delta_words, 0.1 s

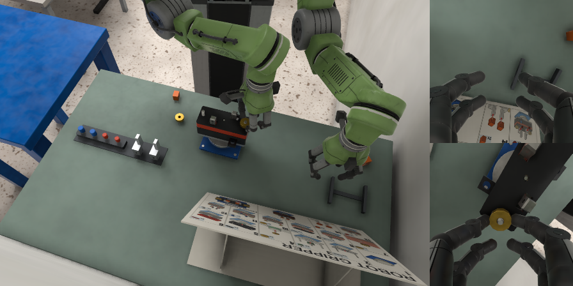R 97 676 442, 0 100 0, -28 0 96, 24, tips 19 -21 147, 18 19 147, -18 15 145, -18 -14 145. L 283 693 304, 0 100 0, 100 0 -4, 42, tips 18 29 146, 18 -29 147, -18 -29 146, -18 29 146. Base. Camera 1603, 0 88 48, 100 1 0

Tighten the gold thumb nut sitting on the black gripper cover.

R right 1 near 2 cw 6 close 16t500515494i500478491m500483492r500517492 L right 0 tipaway 0 open 1t500500500i500500499m500500500r500500500 B500500500
